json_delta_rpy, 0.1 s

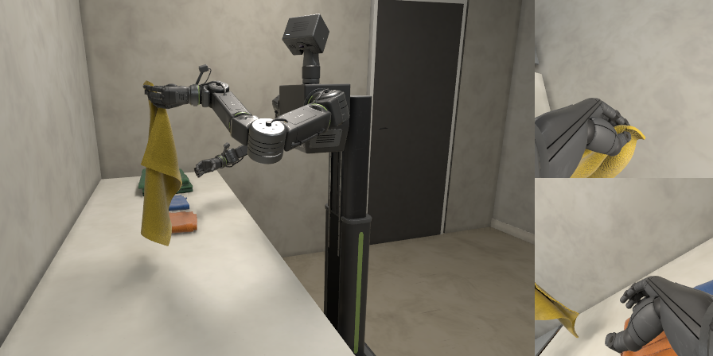R 410 -330 1021, 25 95 -20, 97 -26 0, 48, tips 12 9 104, 18 70 105, 3 69 105, -11 70 102, -23 72 92. L 603 76 1372, 77 -61 17, -64 -75 17, 0, tips 14 -42 101, 19 -53 107, 5 -48 106, -10 -42 103, -23 -43 92. Base. Camera 589 1270 1372, -27 -93 -24, -96 28 -2

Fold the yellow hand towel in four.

{"right": {"grip": 0.60}}
